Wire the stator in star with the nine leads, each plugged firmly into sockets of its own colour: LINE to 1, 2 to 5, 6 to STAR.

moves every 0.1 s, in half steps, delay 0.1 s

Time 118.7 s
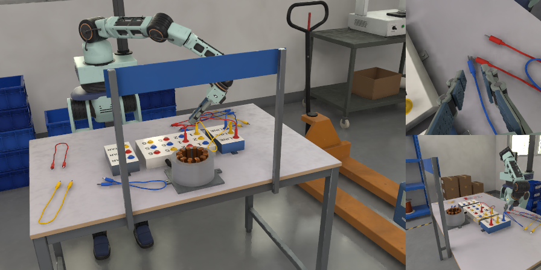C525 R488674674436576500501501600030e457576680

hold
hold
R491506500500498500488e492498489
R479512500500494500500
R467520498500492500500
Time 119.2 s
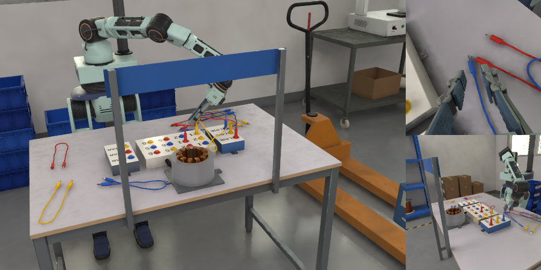C525 R486675674436577499499501600021e456575679

R461524497500492500500
R470524497500494500500
R483522498500496500500
R494516499
R497512501
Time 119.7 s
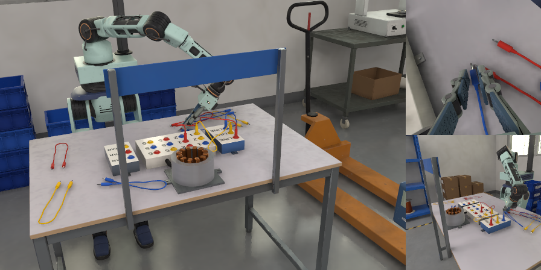C525 R479681673436577495494501600018e454574676

hold
hold
hold
R500500500500500500482
hold
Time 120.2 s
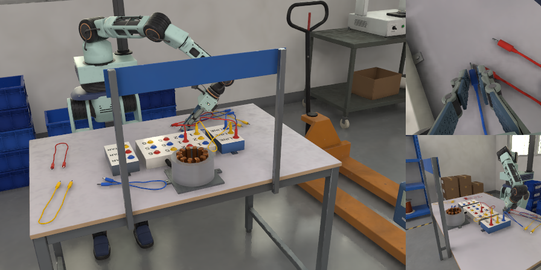C525 R479682673436577495494501600018e455574676

hold
hold
hold
hold
hold
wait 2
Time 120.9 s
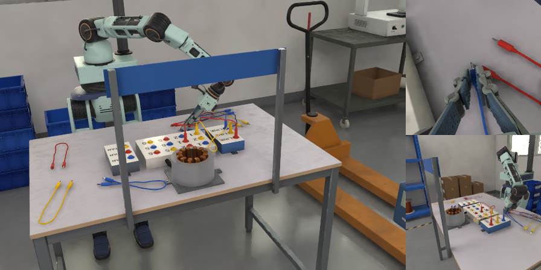C525 R479682673436577495494501600011e455574676

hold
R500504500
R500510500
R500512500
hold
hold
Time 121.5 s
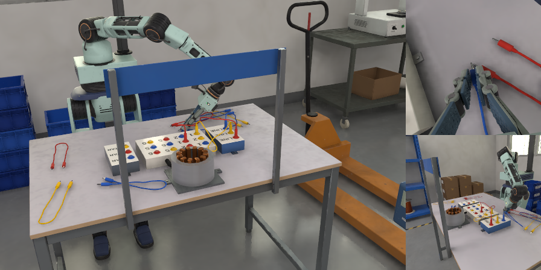C525 R479682673436576495494501600011e455575677

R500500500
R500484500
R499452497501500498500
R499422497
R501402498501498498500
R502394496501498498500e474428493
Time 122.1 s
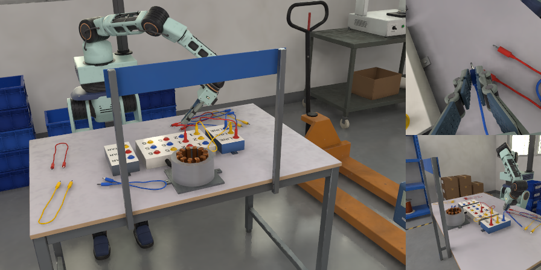C525 R479670673437578495493501600011e451562675

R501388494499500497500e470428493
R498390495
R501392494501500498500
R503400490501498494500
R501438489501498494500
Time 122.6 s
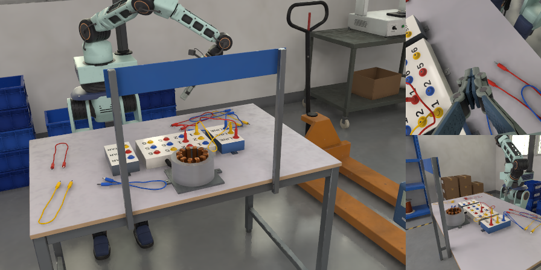C525 R479640671440580494493501600000e442541675

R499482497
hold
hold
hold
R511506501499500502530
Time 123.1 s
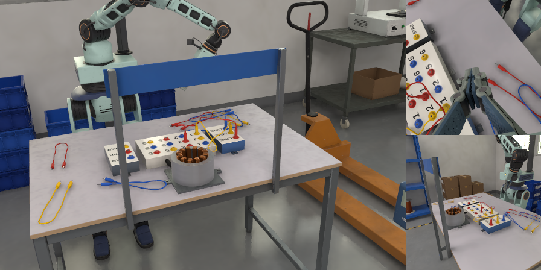C525 R479635671442581494492501600000e441539676

R528514504501500503500
R548526508501502507500
R561540510500502509500
R558558511498502508500
R544572508499502506500
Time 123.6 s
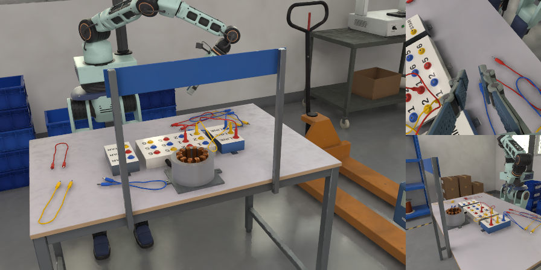C525 R491642672438578496493500600030e454557682

R523588503
R509598500
R503600499
R503588499
R502564501
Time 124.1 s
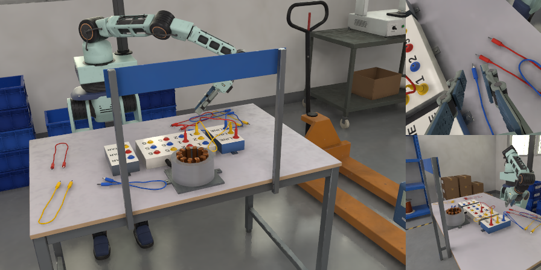C525 R495664673436576496494500600030e460576686

R500542500
R500520500
hold
hold
hold
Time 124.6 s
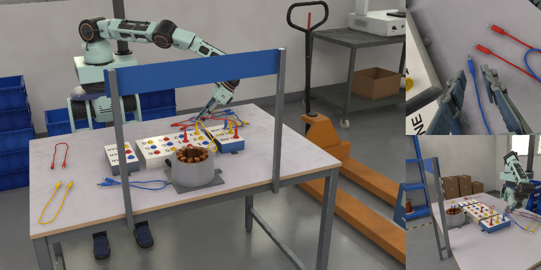C525 R495674673436577496494501600030e461583687

hold
hold
R501500498
hold
hold
hold
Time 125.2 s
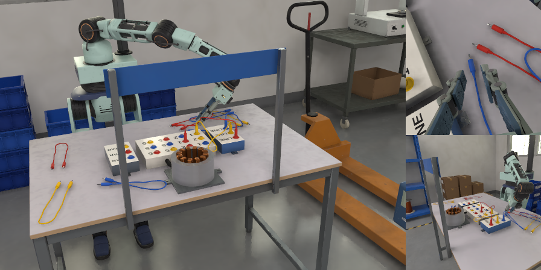C525 R495674673436577496494501600030e461583687

R489506499499500502494
R479514498
R469520495500498500500e484480471
R463524494e481478467
R470526497e485490476
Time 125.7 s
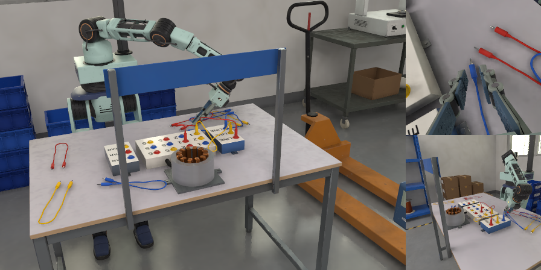C525 R489678672436577495493501600024e459580682

R480524499
R492518498
R498512499
hold
hold
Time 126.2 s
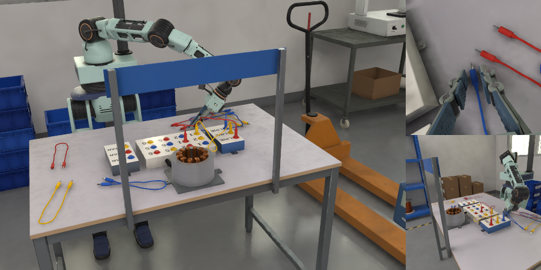C525 R486683671436576495493501600024e458581681

R500500500500500500476
hold
hold
hold
hold
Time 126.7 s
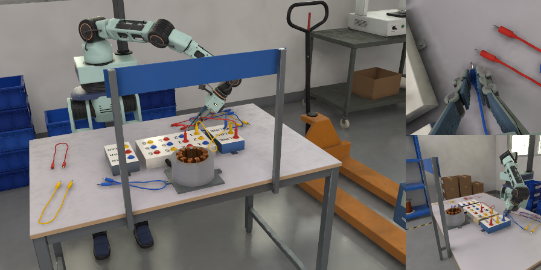C525 R486683671436576495493501600011e458581681

hold
hold
R500506500
R500512500
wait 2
R500500500
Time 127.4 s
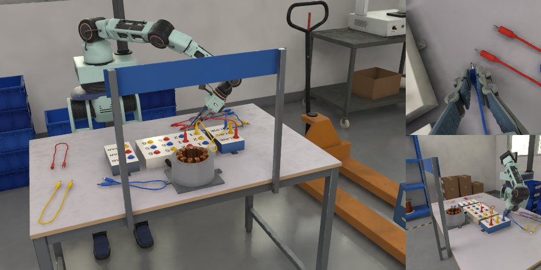C525 R486683671435576495493501600011e458582681

R500484500
R500452500
R500422500499500497500
R499402497
R500392496501500498500
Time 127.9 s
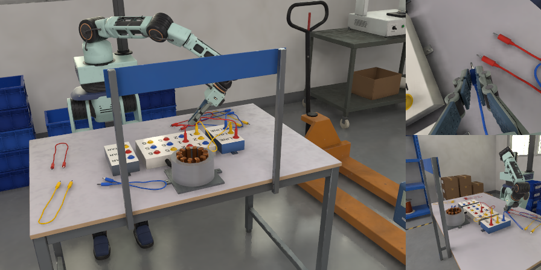C525 R487671671437577494493502600011e455568679

R500388496e477428492
R500388496501498498500e476432494
R499390493501498498500e471432498
R500396491501498494500e469432499
R501418478502496483500
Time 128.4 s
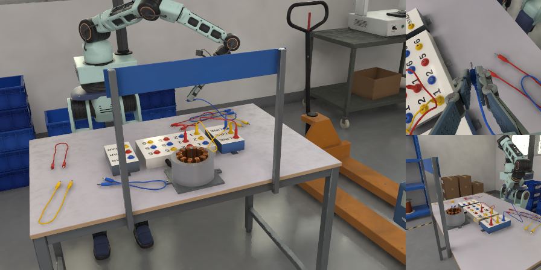C525 R487640670440580494491501600011e447547678

R502444462504492472500
R503472447505490462500
R505488437508488452500
R504496434510486448500
R503496431511486447500
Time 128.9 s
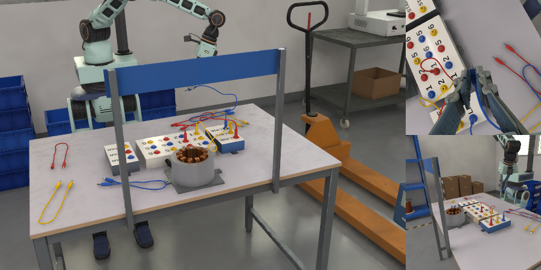C525 R487630657471595493482501598011e424528669

R505498432512486448500e388474451
R506500430514486449500
R505502428517486448500
R504502429519486449500
R505500428519486449500
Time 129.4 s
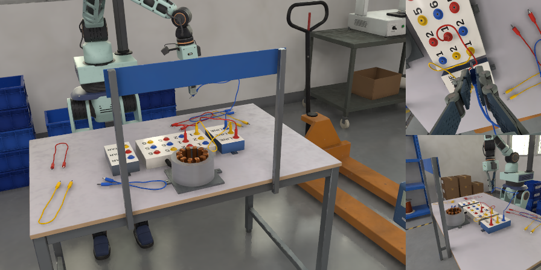C525 R488629638519598505469501595011e394528655

R507502429519486449500
R508502427520486450500
R508506427521486452500
R506522435520488459500
R505542448516490466500
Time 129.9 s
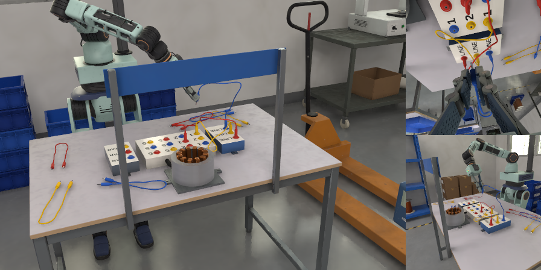C525 R490631618557577528456500590011e373559638

R504566468511494476500
R501578485506498489500
R503564495503500495500
R501540498e498534499
R500518500
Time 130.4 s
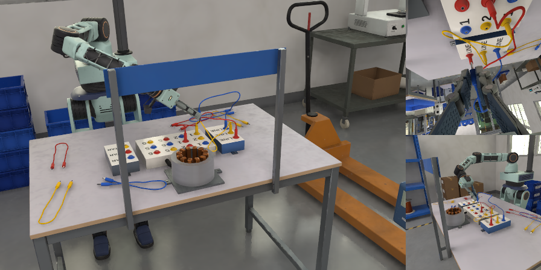C525 R490647612567564536453500588011e373580635

hold
hold
hold
hold
R500502500
R500514500
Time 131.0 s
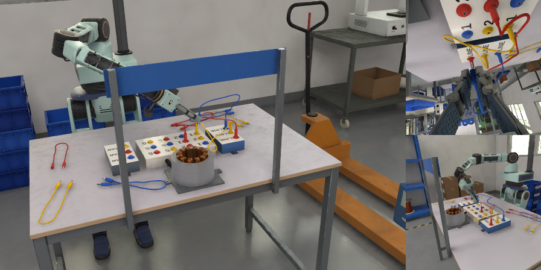C525 R490649612567565536453500588011e373580635

R499530502
R499546502
R499552502499500502500
R504548505
R510542507
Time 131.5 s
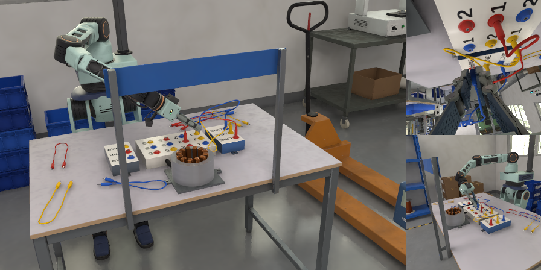C525 R490660613567565536452500588011e375586635

R516532509
R519522510
R519516510
R515512506
R507510504
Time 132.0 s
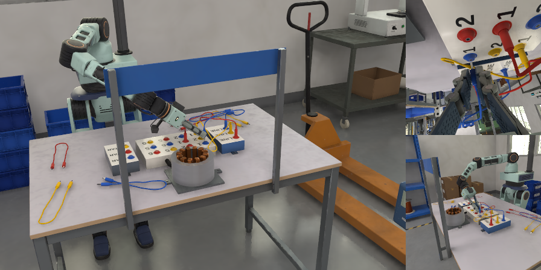C525 R495666615566566536453500588011e379590635

R502510501
R500508500
R500508500
hold
hold
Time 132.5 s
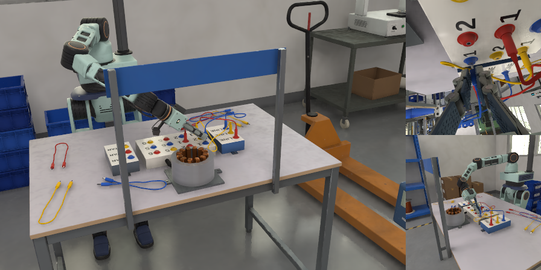C525 R495668615567565536452500588011e380591635

hold
R498510499
R498518499
R498522499
R499524497
R499526497
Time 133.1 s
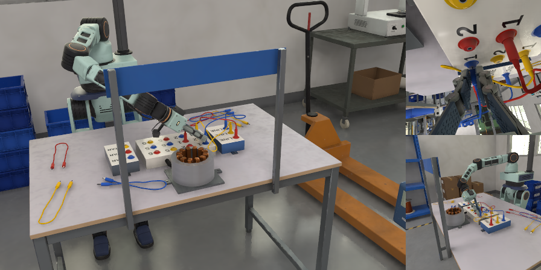C525 R495670615567565536453500588011e380594635

R499528497
hold
R498514499
R498506499
R500496500
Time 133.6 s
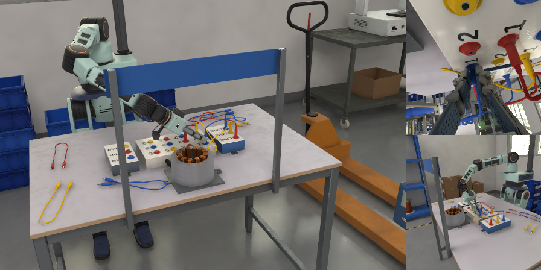C525 R495672615568564536452500588011e380594635

R500494500
hold
hold
R501498498
R501500498501500498510
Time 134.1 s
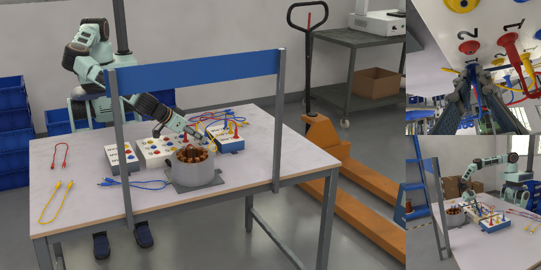C525 R495671615566566536452500588011e381593635

R501500498501500498509
hold
hold
R497502501500500500504
R492496498
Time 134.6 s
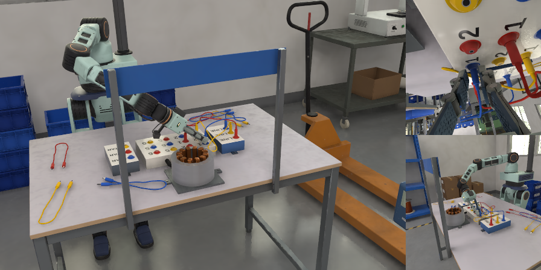C525 R495671615567565536452500588022e381593635

R485488494
R475474487
R463460480
R452444474e456470501
R446434473500500500494e451464503
